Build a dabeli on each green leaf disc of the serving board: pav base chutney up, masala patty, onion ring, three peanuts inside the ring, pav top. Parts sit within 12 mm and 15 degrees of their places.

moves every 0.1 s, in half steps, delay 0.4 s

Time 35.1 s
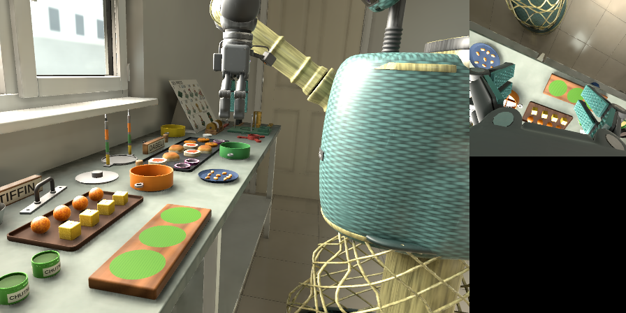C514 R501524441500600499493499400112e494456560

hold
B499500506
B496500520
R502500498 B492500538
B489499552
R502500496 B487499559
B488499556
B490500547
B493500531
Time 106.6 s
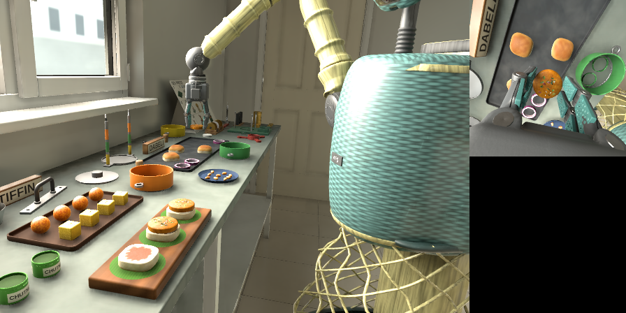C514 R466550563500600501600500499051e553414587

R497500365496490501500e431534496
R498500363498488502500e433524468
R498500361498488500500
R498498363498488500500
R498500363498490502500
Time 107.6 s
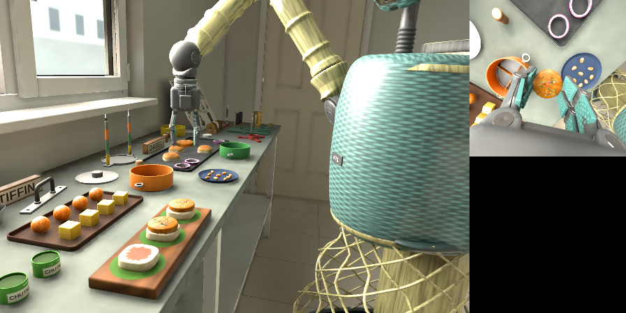C514 R466550490500600501598500519051e524422563

R497510365498490502500
R497518365498490502500
R497522365498490500500
R497522365498490500500e459552412
R497522365498490502500e455562419
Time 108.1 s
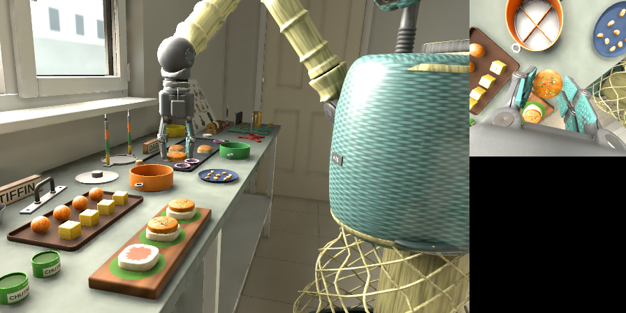C514 R466551457500600501596499528051e516425540

R497522367496490501500
R497520365496492501500
R497520365498492502500e470572410
R498520373498492502500e463584423
R495520385498492502500e465586432
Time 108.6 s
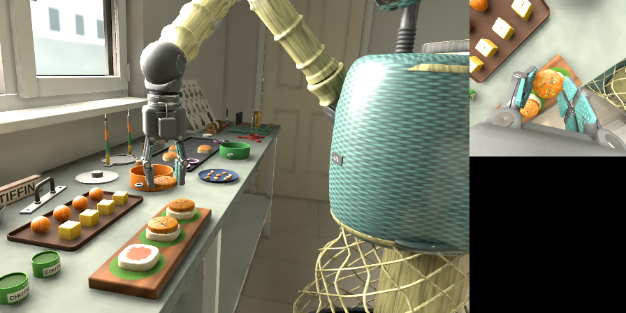C514 R466557417500600501592499538051e505440509

R495514403498494502500e482570437
R498510422498496502500e488558451
R497506446e488546469
R494504468e489532483
R495502485e493518494
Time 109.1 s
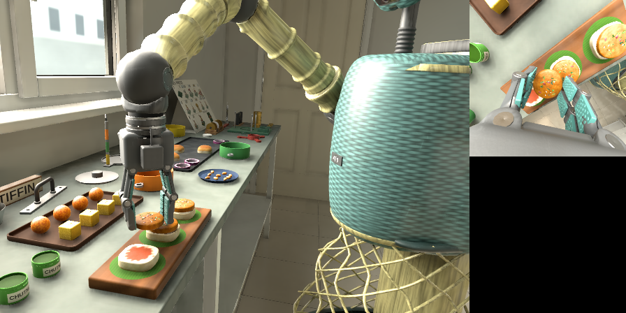C514 R466562386501600501589499545051e498457490

hold
hold
hold
hold
hold
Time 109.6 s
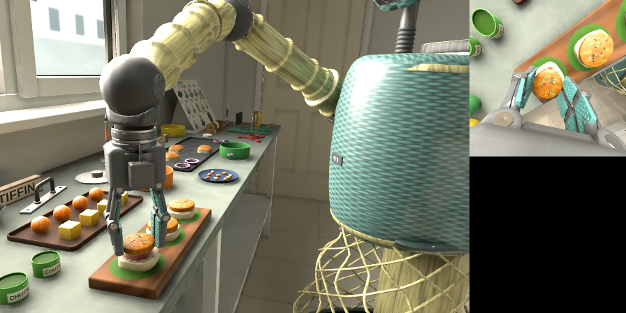C514 R465564373500600500588500547051e496468482

hold
hold
R500500502
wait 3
R500506502
R499514504
R500516502
R500514500
R500508500
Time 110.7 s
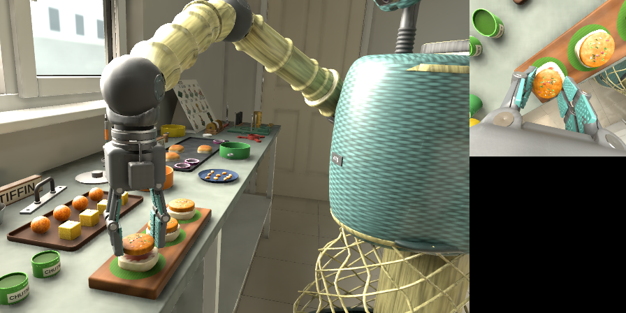C514 R465564373500600500588500547051e496468482

R500504500500498500514
hold
R500500500500500500500
hold
hold
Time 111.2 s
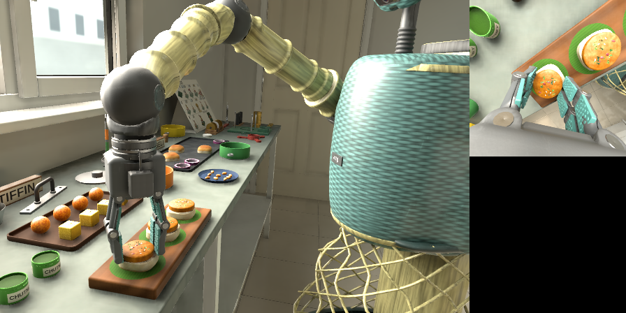C514 R465568374500600500588500547051e495470482

hold
R502482502
R502462509
R501442525
R501436543500502500497
R500444561502502500500
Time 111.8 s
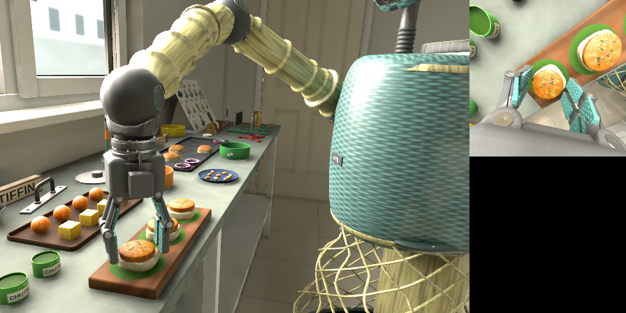C514 R465568374500600500588500547065e495470482

R501458576502504500500
R501474592504506501500
R502488611506510501500
R503496625508512502500
R504496631508516502500
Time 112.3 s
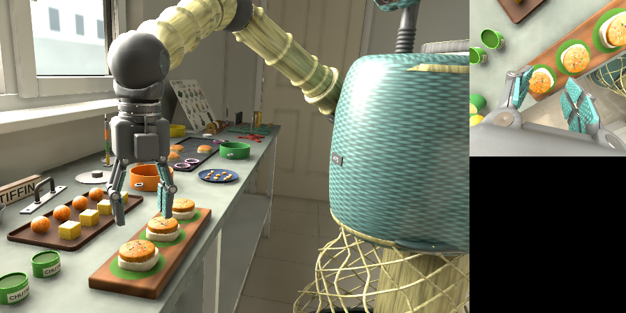C514 R465553384499600500589500546062e496457496

R505496636510520502500
R505496636512522502500
R503496635514524503500
R503496635514524503500
R503496635516526503500
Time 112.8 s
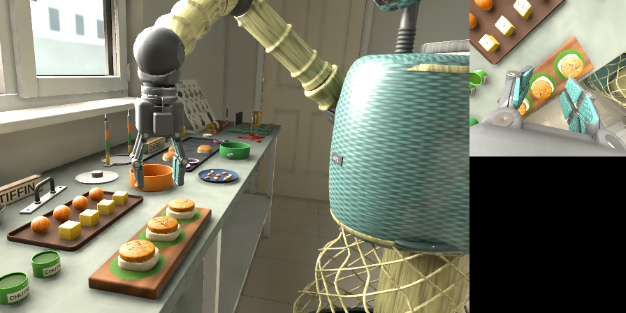C514 R466551412498600504593501537062e498446516

R503496635516526501500
R503496633516526501500
R505498636515526499500
R504498638515524499500
R503500635515524499500e530484572
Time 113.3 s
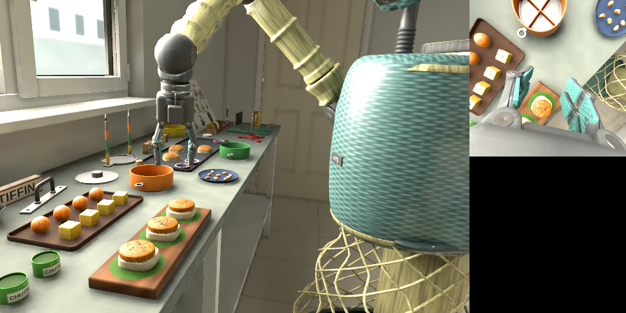C514 R468550449497599515599501516062e506434538

R503502633515522499500e528490571
R503504633513520499500e530492572
R503510633511516498500e530496574
R503514633508514500500e529502577
R503518633508510500500e530506582
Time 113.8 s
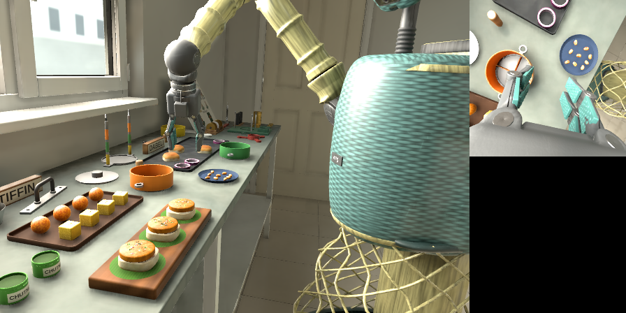C514 R469550485502596527600500493062e515428558

R505518634506508499500
R505518634
R503518633
R503518635e546524595
R503518635e548528594
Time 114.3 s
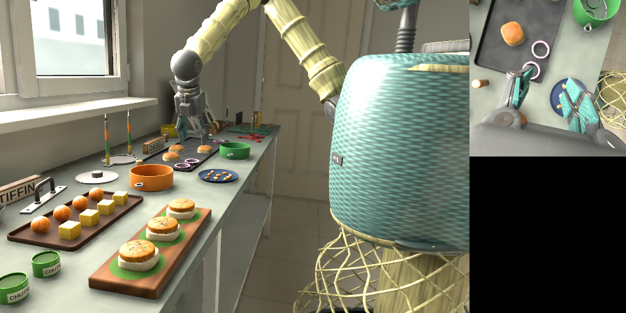C514 R470553521507594533598500479062e523428580

R505520636e551530588
R505518634e556530583
R503518633e558532577
R503518635e559534571
R503518635e560534567
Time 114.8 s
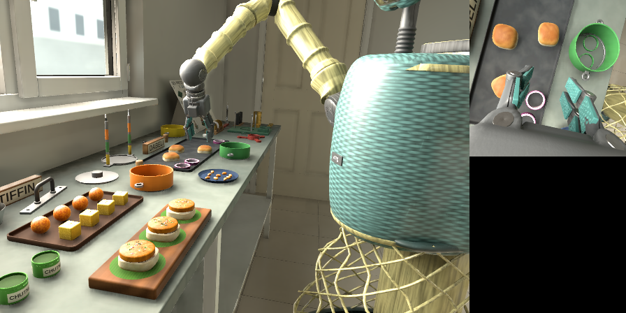C514 R472558557508594534597500478062e536433606

R504516629e553512540
R504514611e529464479
R504510591e508436440
R502504578e500444441
R503506584e500466461
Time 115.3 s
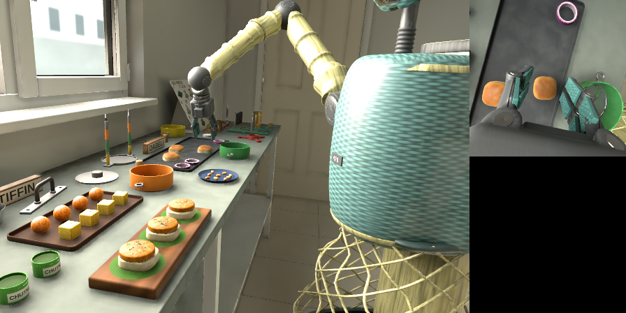C514 R473564593508594533597500478062e552443628

R503512603e501482478
R503516605e495484476
R503512584e483480464
R500502557e477480463
R501498535e481488474
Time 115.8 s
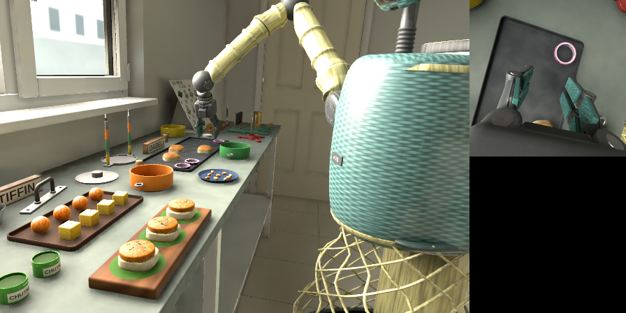C514 R474567618508594534598500478062e556433620

R502498519e488494487
hold
hold
hold
hold
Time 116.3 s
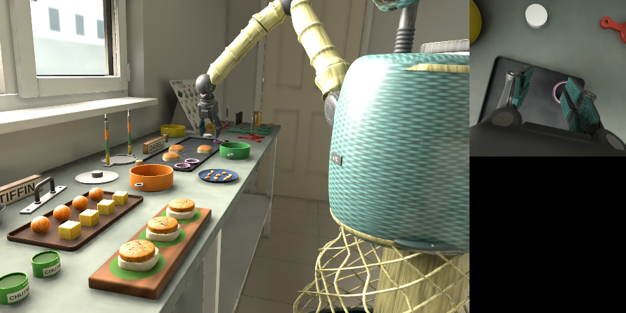C514 R474570639508593535597500478062e553429613

hold
hold
hold
R503508496e488498489
R506516493e478496479
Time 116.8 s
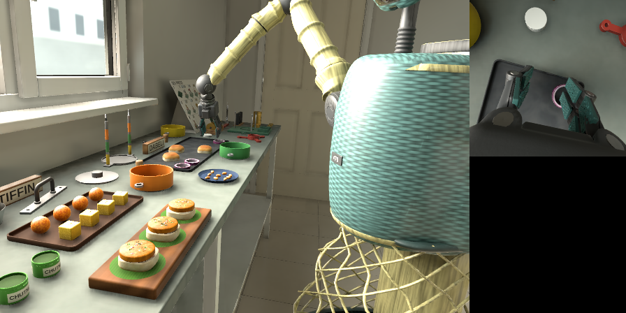C514 R474570640508593535597500478062e553429613

R503520495e472496476
R501520496e470498476
R498514500e474498478
R494506501e478498479
R487500501e480498479
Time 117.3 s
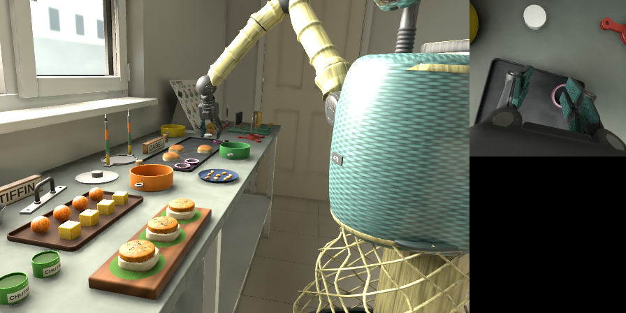C514 R475572639508593535597500478062e550428611

R485500503e479500481
R483498503
R485498501
R492500500
R494498501
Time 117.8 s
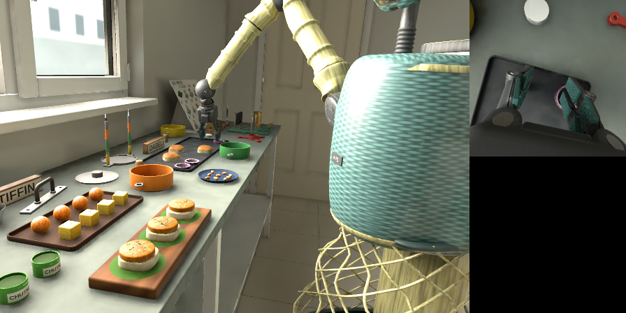C514 R474576639508593535597500478062e543428605

R498490500
R505484497
R514480493496500501500
R520480490487500503500e543488517
R529482490476500505500e563490531
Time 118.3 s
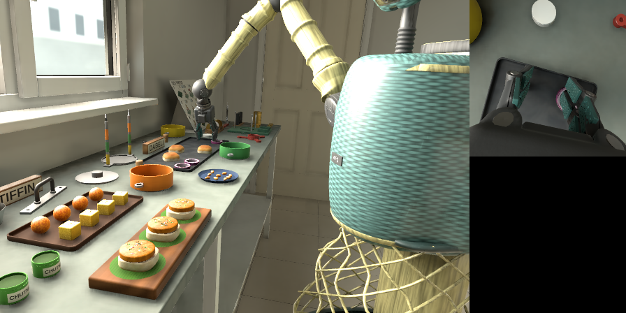C514 R470576640508593535597500478062e541429604

R535486487470500506500e576498546
R536492483468500508500e556492524
R532498484468500508500e524482491
R521498488474500505500e506484481
R514498491483500503500e500492488
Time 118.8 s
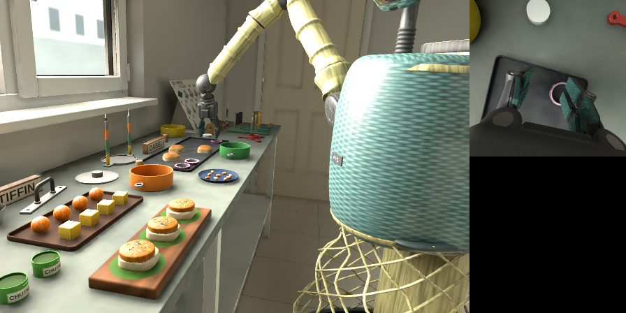C514 R475571638505597523597500478062e555426610

R507498497491500502500e499496494
hold
hold
hold
R500498498
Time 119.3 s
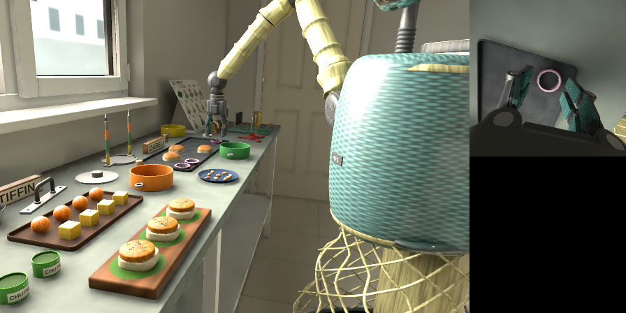C514 R481570635500600501598500478062e558423608

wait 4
R500498498
hold
hold
hold
R501512496500500500496
R504526493
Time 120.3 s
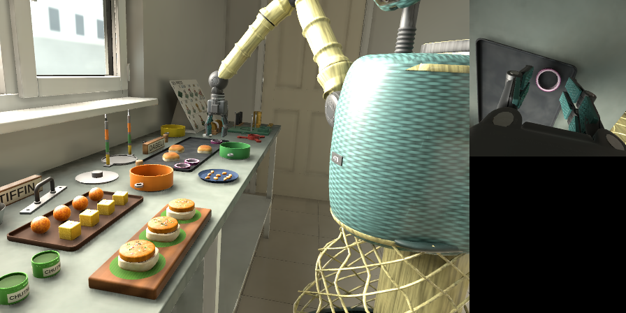C514 R482570635500600500598500478062e558423607

R503532495
R500526498
R500516498
R502508498
hold
hold
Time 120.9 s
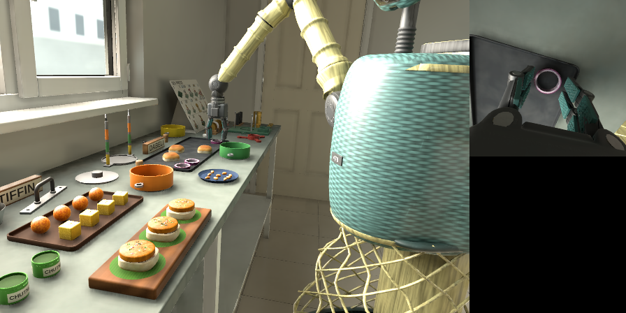C514 R482575634500600500597500478058e556425608

R500498500500500500488
hold
hold
hold
hold
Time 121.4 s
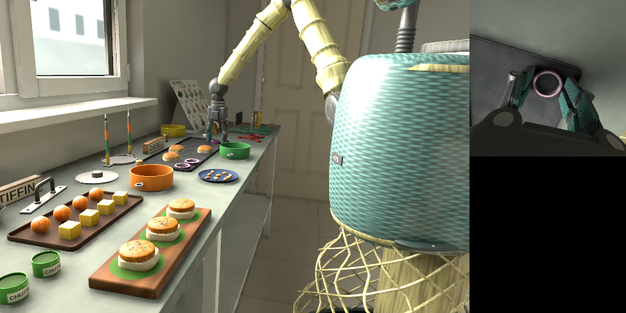C514 R482577634500600500597500478058e554426609

hold
R501482496500500500496
R500462492
R498442479e523472470
R493432466e515462446
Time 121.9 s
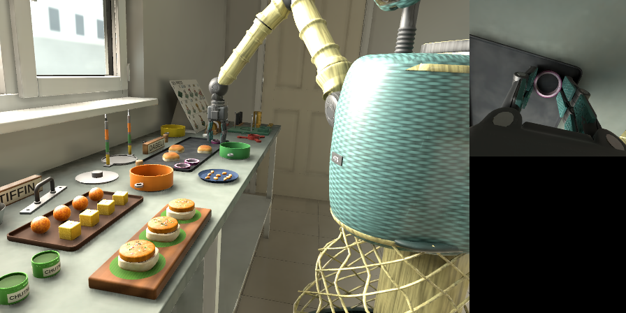C514 R482577634500600500597500478048e554426609

R490438447e507460436
R488452430e501466437
R487470416e497474444
R486484401e500482461
R485490387e500486469
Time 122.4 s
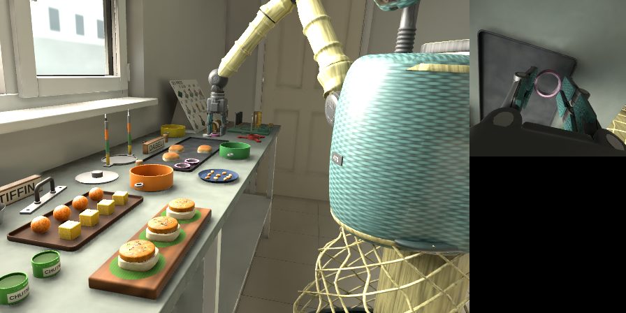C514 R481566630500600500597500478047e558420602

R485490376e501490476
R488490371e501494484
R490490371e501498494
R490492369e499502504
R492492370e492506509
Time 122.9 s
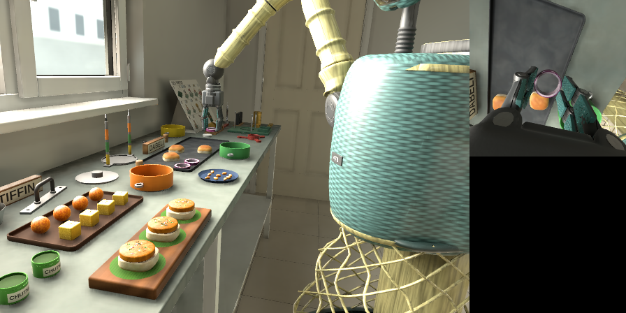C514 R477558606500600501597500478047e558412588

R494492370e486508507
R496490371e480510506
R496490369e472514507
R496490369e464518507
R498492369e461510480
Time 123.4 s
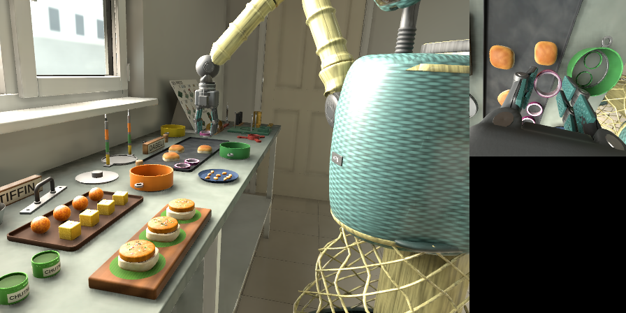C514 R474556568500600501597500478047e556411583

R498492369e458506467
R501490367e457506462
R500490369e460502445
R500490371
R500490369
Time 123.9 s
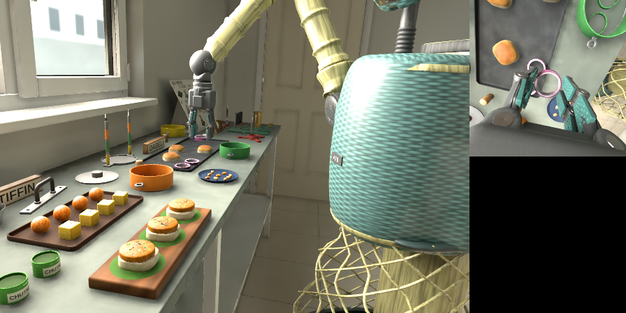C514 R474554536500600501597500478047e549413580

R502492372
R501496374
R501506376
R501516374
R500520373
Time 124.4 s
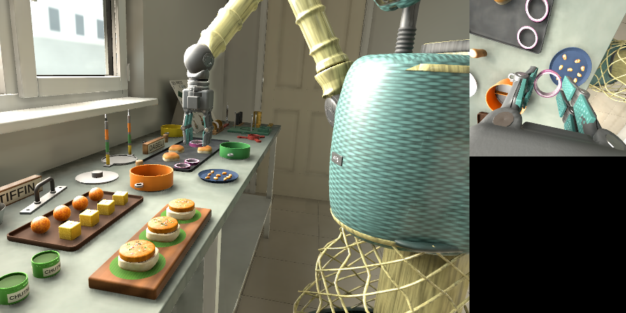C514 R474551501500600501597500478047e539412561

R500522371
R500520371
R498520371
R496520379
R498518391
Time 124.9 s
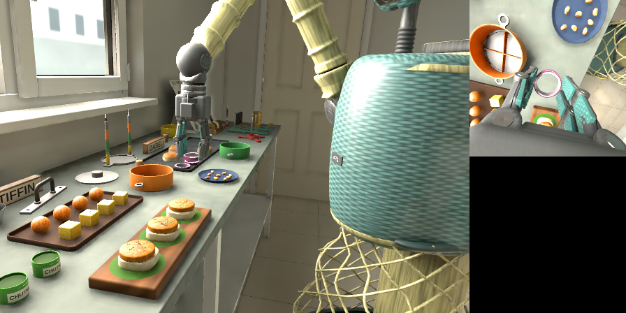C514 R475554464500600501597500478047e530416529

R498514410
R496510430e472530468
R496506450e470526488
R496504469e484516489
R499500484
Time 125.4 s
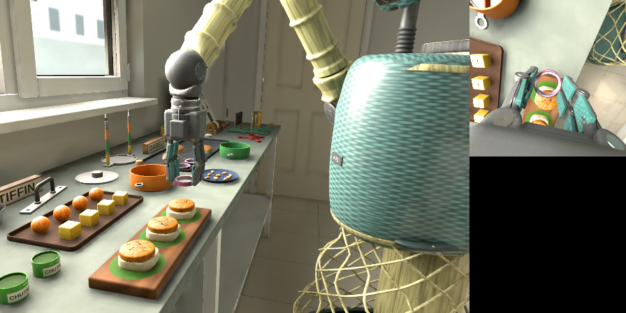C514 R475559435500600501597500478047e525422509

R501500494
hold
hold
hold
hold
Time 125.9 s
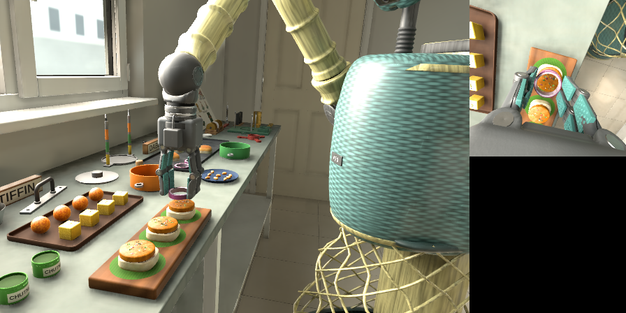C514 R475561422500600500597500477047e521428503

R500508500
R502514498
R502516498
R500514500
R500510500
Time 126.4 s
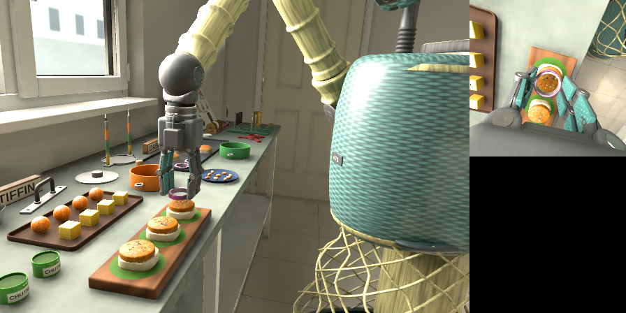C514 R475561422500600500597500477047e521428503

R500504500500500500515
hold
hold
hold
hold
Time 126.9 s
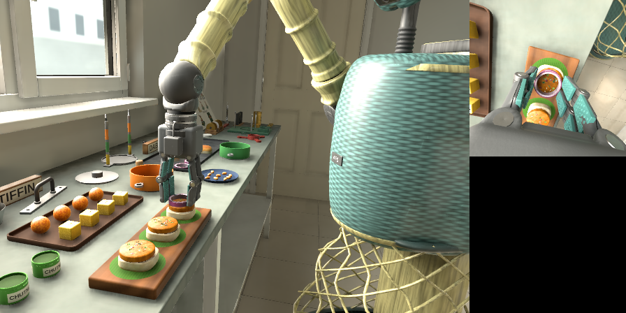C514 R475565422500600500597500477050e520429502

hold
R499482504
R498464512
R494454529498500500500
R488456547496500501500
R483470564494500501500
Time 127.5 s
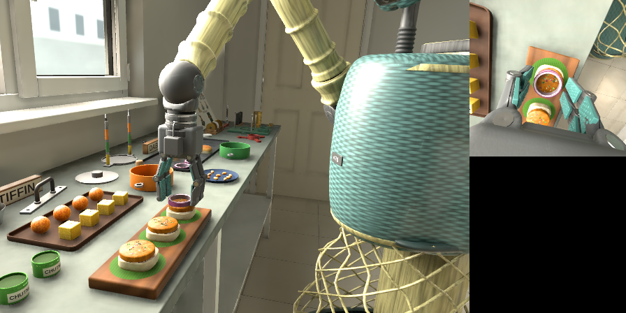C514 R475564422500600500597500477062e520429502

R480484578494500501500
R477494593491500502500
R473496603489500502500
R474496607489500502500
R472496607489500502500
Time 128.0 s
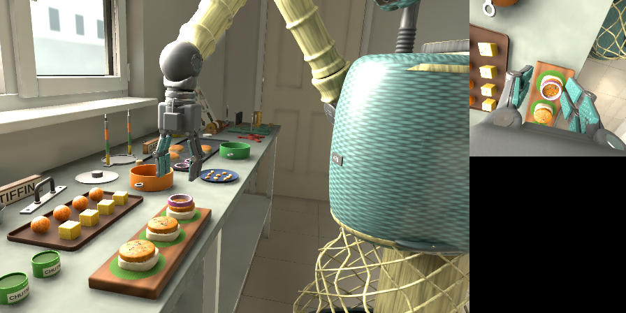C514 R472554434499600496597500478062e522423515

R472498605489500502500
R474498605491500502500
R473506603491500504500
R475514601489500502500
R473520601489500502500
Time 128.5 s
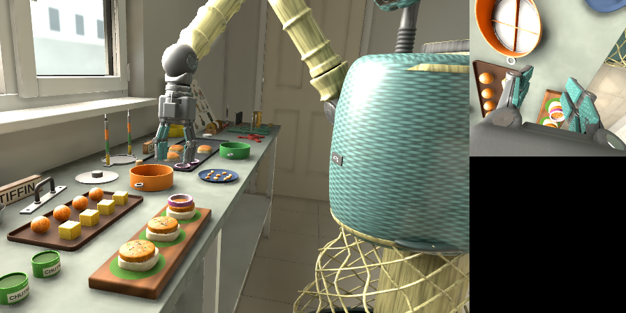C514 R465553462497599486597500478063e521421543

R473522603489500502500
R475520601491500502500
R476524599491500502500
R476532595491500502500
R477538591493500503500
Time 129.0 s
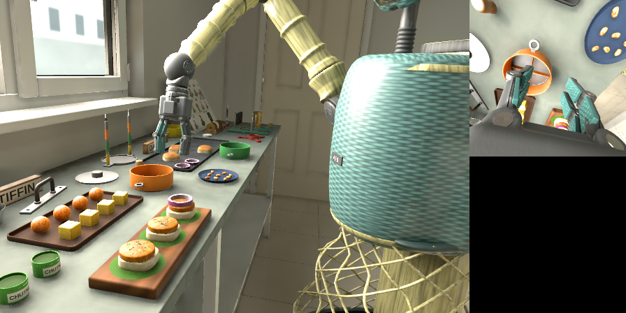C514 R457557490495597475598500478063e521427574

R480536578493500503500
R483530562
R489522545498502502500
R492512527
R497504514500500500500
